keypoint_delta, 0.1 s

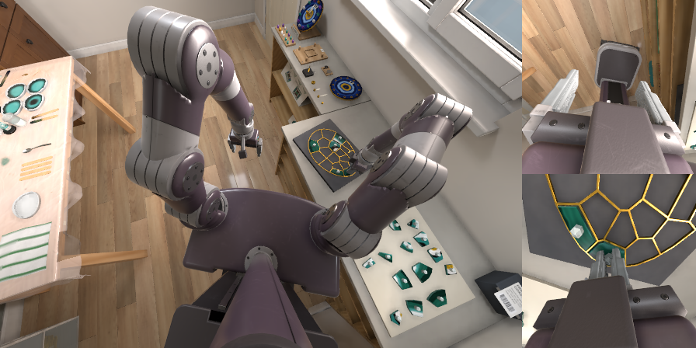R 440 789 326, 0 100 -1, 48 1 88, 12. L -59 625 345, 0 100 0, 99 0 -17, 94. Base. Camera 1589, 0 93 36, 100 0 0

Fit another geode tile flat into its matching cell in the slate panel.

R501500500492500486507500513 L500500500500500500500500500 B500500500
